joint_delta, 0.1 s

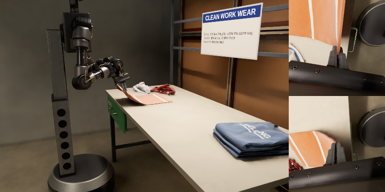R joints -12 15 -21 130 21 -100 -87, 350 -239 957, 26 1 -97, -96 -4 -26, 3. L joints 15 11 -67 116 21 -104 -55, 352 24 957, 26 -5 -97, -94 20 -26, 3. Torso joints 943. Base. Camera -133 -1889 1340, 35 90 -24, 93 -37 -1

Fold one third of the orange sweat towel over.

R472517489523483490534497 L493505473520496482532497 B500500500
